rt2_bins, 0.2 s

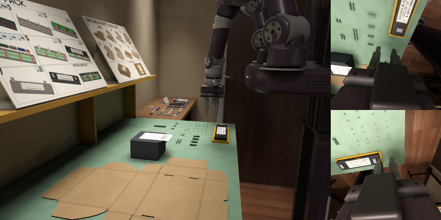R 282 -343 139, 1 -1 -100, -1 -100 1, 21. L 282 -58 138, 0 0 -100, -100 0 0, 31. Base. Camera 226 1053 384, 23 -95 -21, -97 -23 1

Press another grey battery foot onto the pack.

0 129 126 130 128 128 128 199 130 130 132 128 128 128 172 128 128 128
